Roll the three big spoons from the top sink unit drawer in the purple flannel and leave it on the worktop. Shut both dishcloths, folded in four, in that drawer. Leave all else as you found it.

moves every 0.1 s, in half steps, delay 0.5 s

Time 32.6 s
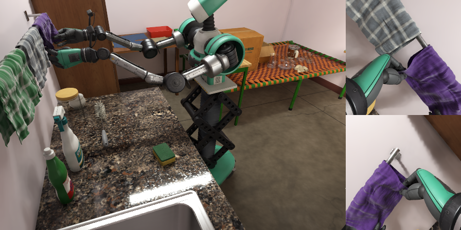C535 R353576520456500410410500544000t513542625i522549625m503548626r488547622l472549610e456615597 L366578479411500545545500589000t513455624i522450625m503450627r488453622l472451609e495618482

R530478511505498485500t507538478 L530472511504500484500
R529474510506498483500 L529470508504500484500
R526472511506500483500 L529468508506500483500
R526468511506500483500 L528466507506500483500
R524468510507500481500e494458504 L525466508506500483500
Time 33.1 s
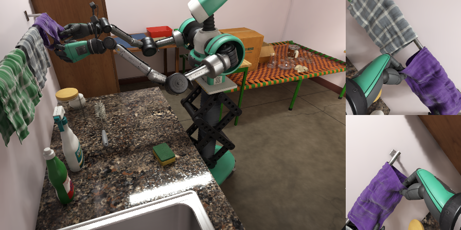C535 R361572523455509411411509545000t513542624i522549625m503549626r488547622l472549610e454614604 L375574482411509544544491590000t513455624i522450626m503450627r488453622l472451609e498617476

R523468512507500481500e494452504 L525466508507500481500
R522470513506500483500 L527466509505500480500
R523470512506500483500 L525466508505502482500
R515482505 L515480505
L506492501502500496500
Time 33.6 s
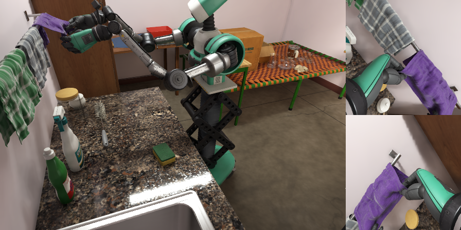C535 R368566526458519411413520545000t513542624i522549625m503548626r488547622l472549610e453608605 L382566484413520545541480589000t513455624i522450626m503450627r488453622l472451609e497611475

R500500500
hold
L500498500
hold
L503496499
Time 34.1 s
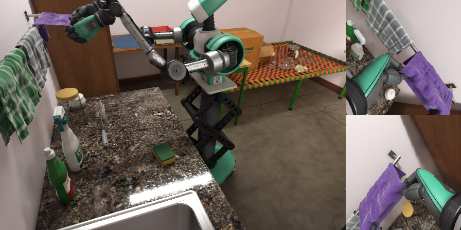C535 R374559528462530413417530547000t513543624i522549625m503548626r488547622l472549610e452598604 L389559486417530547538470588000t513455624i522450626m503450627r488453622l472451609e495602477

hold
R500500500 L500498500
hold
hold
hold
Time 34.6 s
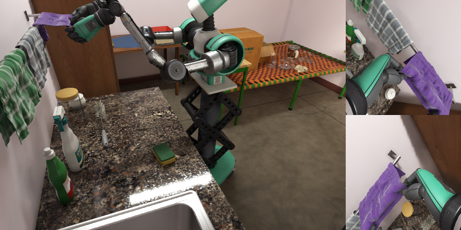C535 R374559528462530413417530547000t513543624i522549625m503548626r488547622l472549610e452598604 L388559486417530546538470588000t513455624i522450626m503450627r488453622l472451609e495601477

hold
hold
hold
hold
hold
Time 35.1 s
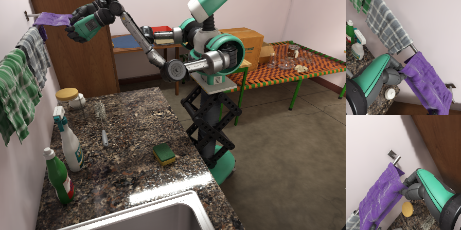C535 R374559528462530413417530547000t514543624i522549625m503548626r488547622l472549610e452598604 L388559486417530546538470588000t513455624i522450626m503450627r488453622l472451609e495601477

hold
hold
hold
hold
hold
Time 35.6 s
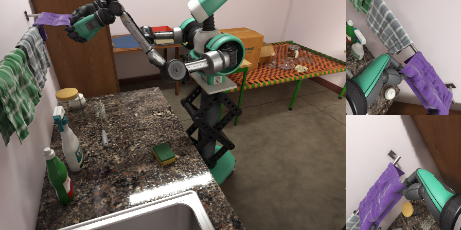C535 R374559528462530413417530547000t514543624i522549625m503548626r488547622l472549610e452598604 L388559486417530546538470588000t513455624i522450626m503450627r488453622l472451609e495601477

hold
hold
hold
hold
hold
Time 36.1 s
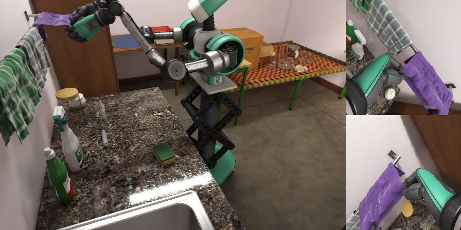C535 R374559528462530413417530547000t514543624i522549625m503548626r488547622l472549610e452598604 L388559486417530546538470588000t513455624i522450626m503450627r488453622l472451609e495601477

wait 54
R521484508502500496500 L522484505501500498500
R540468514501500494500 L544468511502500496500
R552458517501500494500 L555458514502500496500
R554460518503500495500 L555460516501500494500
R555468521503500495500 L555470516501500494500e505484489
R555480521 L556480517
R555492521502500496500 L558492518502500496500
R558500523 L560498519502500496500
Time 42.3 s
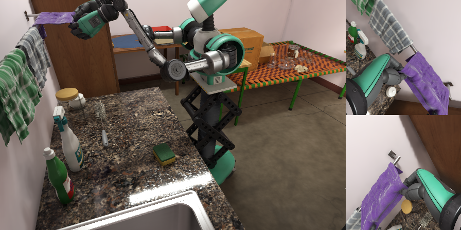C535 R378556529462531413417531547000t513543624i522549625m503548626r488547622l472549610e452597605 L392556487417531547537469587000t513455624i522450626m503450627r488453622l472451609e495601476

R560502523502500496500 L562502520
R562504524e498512521 L562502520500500496500
R563504523 L562504520
R558506523502500496500 L560504519502500496500e509508487
R546516519502500492500 L548516515503502495500e515506479
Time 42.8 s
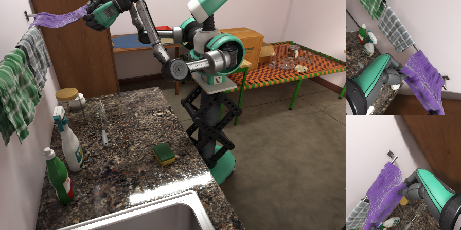C535 R394549535464534413419534547000t513543624i522549625m503548626r488547622l472549610e452595607 L409549492418533547536466587000t513455624i522450626m503450627r488453622l472451609e496599474

R532530512504498488500e499508520 L533530510503502490500e517504475
R515546505505498485500e498504535 L516546504505500485500e522504469
R503560504506500483500e499502542 L504560500505500480500e526504466
R496564503507500481500e500498545 L499564497505500480500e531500464
R497564501508500479500e503496544 L499564497505500480500e531500464
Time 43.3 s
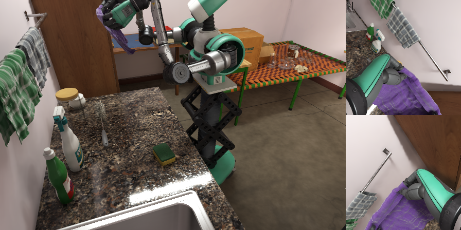C535 R410550540464535414420535548000t513543624i522549625m503548626r488547622l472549610e452598611 L425550497419535547535465587000t513455624i522450626m503450627r488453622l472451609e498602471

R497564501508500479500e503494542 L499564497508500479500e530498466
R495564502505500480500e503496539 L497564496508500479500e531494469
R486564497505500482500e503506526 L487562494506500483500e526498475
R476562495505500485500 L478560491505500487500e515508488
R470560494505500487500 L472560488505502487500
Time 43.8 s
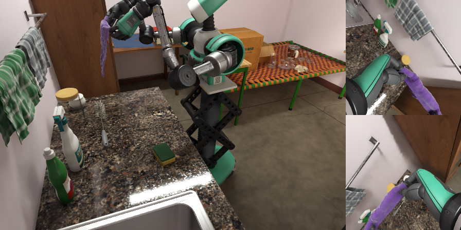C535 R413564541470544415425544549000t513543624i522549625m503548626r488547622l472549610e452599619 L428564498424544549530457585000t513455624i522450626m503450627r488453622l472451609e504603463

R469558491505500487500 L471558487505502487500
R469560491505500487500 L469558487505500487500
R469558491505500489500 L469558487504498488500
R469558491505500489500 L470560489504500488500
R470554494504500488500 L472554488504500488500
